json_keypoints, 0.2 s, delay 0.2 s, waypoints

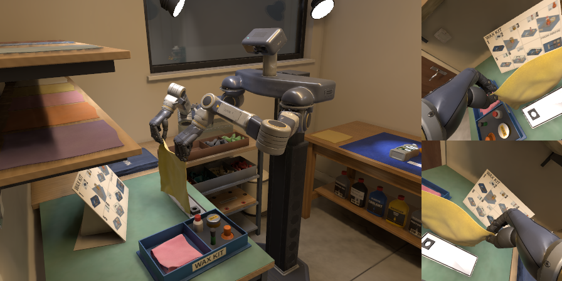R 483 -208 1106, 0 14 -99, 100 1 0, 0, tips 14 40 125, 24 50 125, 7 52 127, -10 43 56, -22 42 51. L 489 25 1106, 0 -8 -100, -100 6 0, 0, tips 16 -40 124, 25 -50 126, 6 -48 125, -10 -43 56, -22 -42 51. Base. Camera 955 988 1576, -49 -80 -35, -85 53 -3
{"right": {"points": [483.4, -225.1, 1224.9, 473.4, -208.4, 1106.1, 493.4, -208.3, 1106.1], "thumb": [14.3, 39.7, 125.2], "index": [24.1, 50.0, 125.5], "middle": [6.9, 51.7, 126.6], "ring": [-10.0, 42.5, 56.0], "little": [-21.8, 41.7, 51.2]}, "left": {"points": [489.2, 35.1, 1225.6, 478.9, 25.7, 1106.0, 498.8, 24.4, 1106.1], "thumb": [15.9, -40.0, 124.5], "index": [24.6, -50.1, 125.6], "middle": [6.2, -48.0, 124.9], "ring": [-9.7, -42.9, 56.1], "little": [-21.8, -41.6, 50.6]}, "base": [0.0, 0.0, 0.000]}

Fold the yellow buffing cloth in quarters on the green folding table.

{"right": {"points": [484.7, -225.6, 1224.8, 473.5, -208.4, 1106.1, 493.5, -208.3, 1106.0], "thumb": [16.4, 58.2, 118.6], "index": [21.2, 41.1, 121.7], "middle": [5.6, 41.9, 121.6], "ring": [-9.6, 41.3, 56.9], "little": [-21.2, 40.9, 51.9]}, "left": {"points": [488.5, 35.3, 1225.7, 478.8, 25.8, 1106.0, 498.8, 24.3, 1106.2], "thumb": [16.8, -56.0, 118.5], "index": [21.0, -39.8, 121.3], "middle": [5.7, -42.1, 120.9], "ring": [-10.0, -42.6, 56.0], "little": [-21.5, -41.7, 50.5]}, "base": [0.3, -0.1, 0.001]}
